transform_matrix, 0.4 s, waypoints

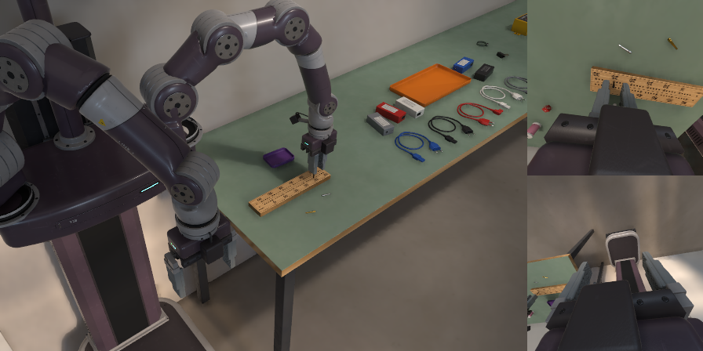R 412 42 279, 0 0 -100, 0 -100 0, 94. L 139 592 68, 0 1 -100, -1 -100 -1, 22. Camera 890 -206 964, -59 47 -65, 62 78 0
right matrix: 1.000 0.000 -0.001 0.412 0.000 -1.000 -0.002 0.042 -0.001 0.002 -1.000 0.279; gripper: 0.094
left matrix: 1.000 -0.006 0.002 0.139 -0.006 -1.000 0.007 0.592 0.002 -0.007 -1.000 0.068; gripper: 0.022

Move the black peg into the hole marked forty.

right matrix: 1.000 0.000 0.000 0.411 0.000 -1.000 -0.001 0.042 0.000 0.001 -1.000 0.279
left matrix: 1.000 -0.006 0.002 0.136 -0.006 -1.000 0.006 0.592 0.002 -0.006 -1.000 0.039
